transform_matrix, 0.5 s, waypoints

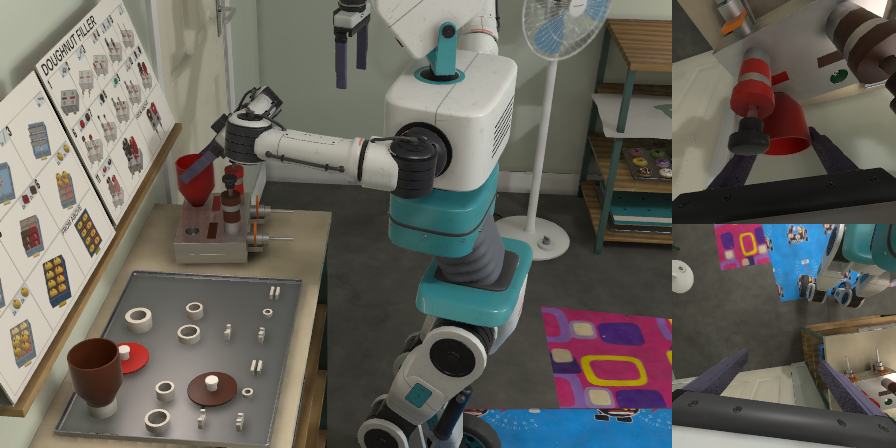R 382 -336 297, 0 0 -100, 0 100 0, 128. L 639 23 156, 70 11 -71, -15 99 0, 86. Base. Camera -351 1618 1128, 31 -79 -52, -93 -37 1
right matrix: -1.000 0.000 0.000 0.382 0.000 1.000 0.000 -0.336 0.000 0.000 -1.000 0.297; gripper: 0.128
left matrix: -0.697 -0.153 0.700 0.639 -0.110 0.988 0.107 0.023 -0.709 -0.003 -0.706 0.156; gripper: 0.086
base: 0.000 0.000 0.000

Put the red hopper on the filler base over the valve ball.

left matrix: -0.697 -0.153 0.700 0.639 -0.109 0.988 0.107 0.023 -0.709 -0.002 -0.706 0.145; gripper: 0.076
